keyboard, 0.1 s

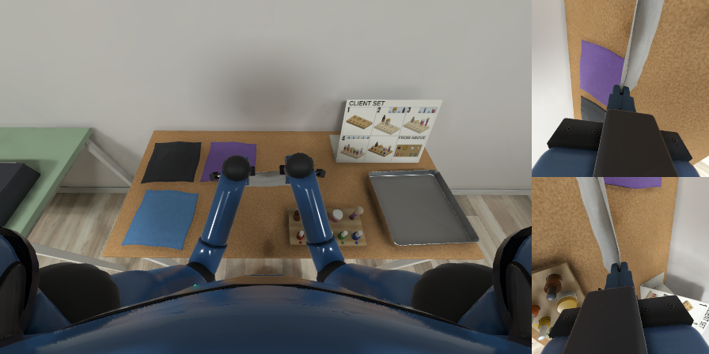R 92 652 431, -1 87 49, -2 -49 87, 5. L -84 653 427, -1 87 50, 3 50 -87, 5. Base. Head 0 58. Camera 827, 0 85 53, 100 0 0

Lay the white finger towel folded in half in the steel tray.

R> x1 L> x3 B 0 -24 0.1
